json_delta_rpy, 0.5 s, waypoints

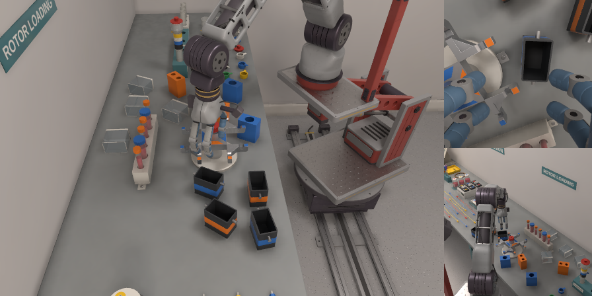R 867 229 171, -1 -1 -100, 76 65 -1, 61, tips 19 -39 146, 18 38 147, -18 38 146, -18 -39 146. Base. Camera 1157 858 785, -34 -65 -68, -89 46 0

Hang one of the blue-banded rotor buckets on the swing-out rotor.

{"arm": {"position": {"x": 16.2, "y": 27.6, "z": -50.3}, "rotation": {"roll": 0.2, "pitch": 0.1, "yaw": -4.3}, "thumb": {"thumb_x": 0.0, "thumb_y": -0.3, "thumb_z": 0.0}, "index": {"index_x": 0.0, "index_y": 0.1, "index_z": 0.0}, "middle": {"middle_x": 0.0, "middle_y": -0.1, "middle_z": 0.0}}, "base": {"forward": 0.0, "left": -0.1, "turn_left": 0.0}}
